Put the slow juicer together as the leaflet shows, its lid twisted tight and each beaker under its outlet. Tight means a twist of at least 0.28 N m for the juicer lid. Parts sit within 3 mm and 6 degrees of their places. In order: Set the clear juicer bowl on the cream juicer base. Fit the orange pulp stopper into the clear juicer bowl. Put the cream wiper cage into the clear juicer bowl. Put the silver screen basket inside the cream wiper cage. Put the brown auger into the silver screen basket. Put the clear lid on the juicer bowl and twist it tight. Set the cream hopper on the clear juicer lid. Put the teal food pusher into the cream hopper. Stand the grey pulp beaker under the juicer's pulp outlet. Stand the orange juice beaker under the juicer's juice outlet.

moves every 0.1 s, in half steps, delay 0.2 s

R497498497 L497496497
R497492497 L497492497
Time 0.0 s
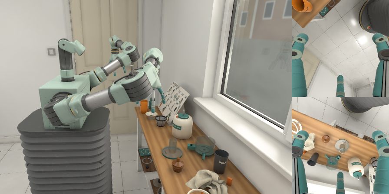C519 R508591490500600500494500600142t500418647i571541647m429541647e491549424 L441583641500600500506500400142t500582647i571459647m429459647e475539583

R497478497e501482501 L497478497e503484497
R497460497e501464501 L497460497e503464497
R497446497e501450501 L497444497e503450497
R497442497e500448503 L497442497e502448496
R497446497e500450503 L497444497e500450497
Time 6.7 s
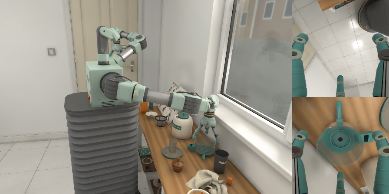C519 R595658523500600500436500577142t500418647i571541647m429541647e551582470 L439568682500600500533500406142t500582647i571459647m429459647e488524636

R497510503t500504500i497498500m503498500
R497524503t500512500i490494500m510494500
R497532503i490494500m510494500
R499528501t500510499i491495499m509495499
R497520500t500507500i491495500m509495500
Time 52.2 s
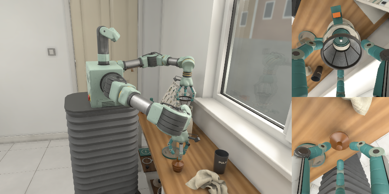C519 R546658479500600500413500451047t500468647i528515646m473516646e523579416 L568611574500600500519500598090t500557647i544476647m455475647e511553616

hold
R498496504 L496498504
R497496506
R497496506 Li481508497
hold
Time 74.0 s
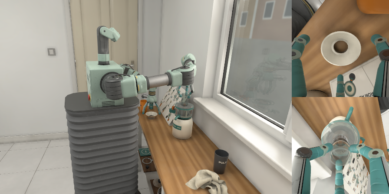C519 R568607574499600500433500575043t500472646i523518646m471513646e550557507 L514668649499600500501500600142t500579647i568460647m431460647e452584672

R497496497m513495496
R497500497i490494496m513495496
R497502497t500507498
Ri490493496m513496496
hold
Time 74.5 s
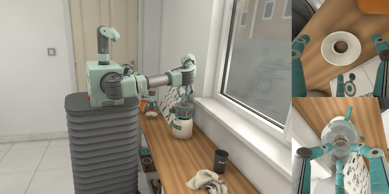C519 R568607574499600500434500575043t500472647i524517646m472514646e550557507 L514668648500600500501500600142t500579647i568460647m431460647e452584672

hold
R499496496
R499492496i491493496m513497496
hold
R497490497
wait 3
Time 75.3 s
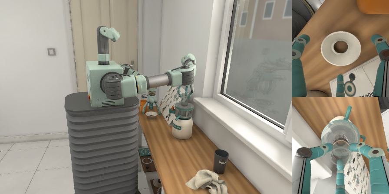C519 R568607574499600500434500575043t500472647i526516646m473515646e550557507 L514668649499600500501500600142t500579647i568460647m431460647e452584672

hold
R497496497501502501500
R497500497
R497500494
hold
R496498496
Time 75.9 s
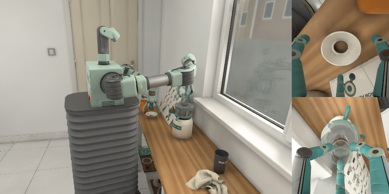C519 R568607575499600500434499576043t500472647i526516646m474516646e550557507 L514668649500600500501500600142t500579647i568460647m431460647e452584672

hold
hold
R499496496500502500500
R499494496500506500500
R496492496
R496490496
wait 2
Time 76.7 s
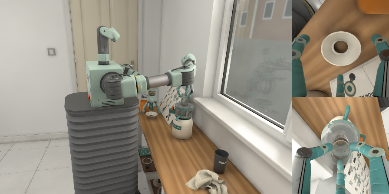C519 R568607574499600500436499577043t500472647i526516646m474516646e550557507 L514668649500600500501500600142t500579647i568460647m431460647e452584672

hold
hold
R497496497
R497500497
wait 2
R499500496t500505498i492495497m508496497 L499518499t500496500i497502500m503502500
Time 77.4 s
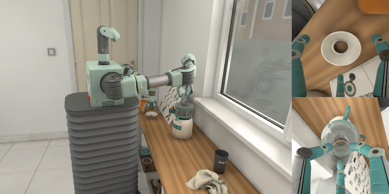C519 R568607574499600500436499577043t500472647i526516646m474516646e550557507 L514668649500600500501500600142t500579647i568460647m431460647e452584672

Rt500502499i497498499m503499499 L499538499t500488500i490506500m510506500
Rt500499500i501500500m499500500 L499546499501500499500i490506500m510506500
Rt500498500i502501500m498501500 L499540499t500491500i491506500m509505500
R496498496t500496500i503502500m498502500 L499528496t500495500i491505500m509505500
Rt500495500i504502500m497502500 L499516496t500495500i490506500m509505500
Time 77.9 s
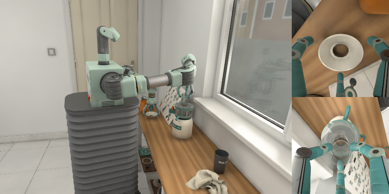C519 R568607574499600500436499577045t500471646i527516646m473517646e550557507 L514674649500600500501500600123t500569647i560465647m440465647e453587671

Rt500487500i510505500m489506500 Lt500495500i490505500m509505500
Rt500486500i510505500m488507500 L499500499t500493500i490505500m509505500
Ri508504500m492504500 Lt500492500i490506500m510506500
Lt500492500i490506500m510506500
Lt500492500i496503500m509505500
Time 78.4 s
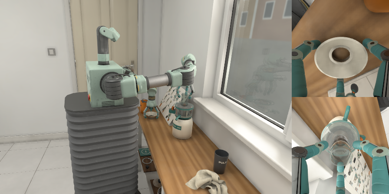C519 R568607574499600500437499577067t500459647i535521647m464522646e550557507 L514679649500600500501500600097t500561647i546473647m452472647e454589670

Lt500504500i496503500m500500499
Lt500501499i497502499m503502499
R497484497t500493500i507504500m494503500 L497486497t500497500i492504499m507505499
R497462497 L497466494t500490500i490505498m511507499
R497444489 L499438482t500490500m510507499
